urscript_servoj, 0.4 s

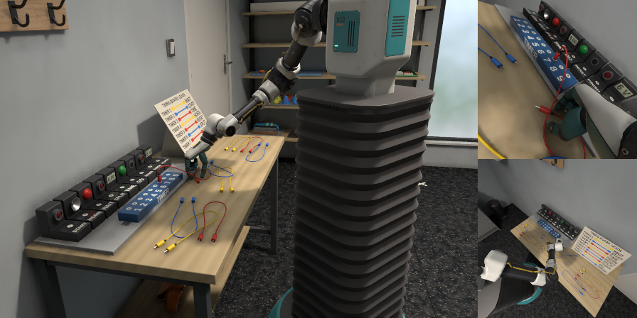R joints -26 45 85 40 -22 22, 294 -514 739, 5 13 -99, 95 -32 0, 14, tips 15 26 124, 15 67 125, 6 44 74, -10 40 66, -22 39 59. Torso joints 426. Base. Camera 957 726 1307, -54 -77 -34, -81 58 -3
servoj([-0.4552, 0.7814, 1.4766, 0.7030, -0.3905, 0.3872])
rq_move(217)
set_thumb([0.015, 0.026, 0.124])
set_index([0.015, 0.067, 0.125])
set_middle([0.006, 0.044, 0.074])
set_ring([-0.010, 0.040, 0.066])
set_little([-0.022, 0.039, 0.059])
set_torso([0.426])
set_base([0.000, 0.000, 0.0000])

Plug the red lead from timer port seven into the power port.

servoj([-0.4270, 0.7299, 1.4890, 0.6273, -0.4256, 0.4101])
set_index([0.015, 0.068, 0.125])
set_ring([-0.010, 0.040, 0.065])
set_little([-0.021, 0.039, 0.059])
set_base([0.000, 0.000, 0.0003])
